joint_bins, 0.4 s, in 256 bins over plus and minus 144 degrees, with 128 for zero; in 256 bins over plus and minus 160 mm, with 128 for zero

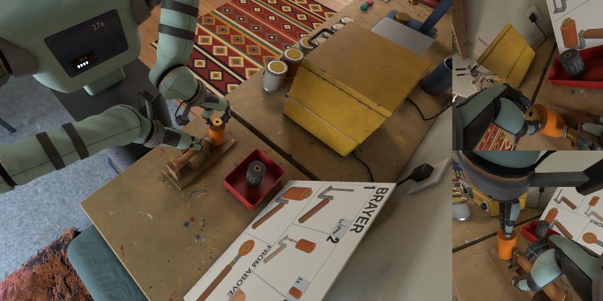R joints 96 51 -87 118 -131 45 -98, 436 42 100, -27 46 -84, 92 38 -9, 39, tips 13 13 105, 18 65 105, 4 66 105. L joints 144 31 -134 113 127 -76 168, 457 129 118, -1 0 -100, -46 -89 0, 22, tips 13 -22 104, 18 -57 105, 3 -56 105. Torso joints 221. Base. Camera 735 -135 644, -32 36 -88, 70 71 4

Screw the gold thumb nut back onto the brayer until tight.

128 128 128 128 128 128 128 124 128 128 128 128 128 128 128 128 128 122 146 134 141 92 136 104 17 128 124 127 127 129 128 128 129 127 127 128 128 128
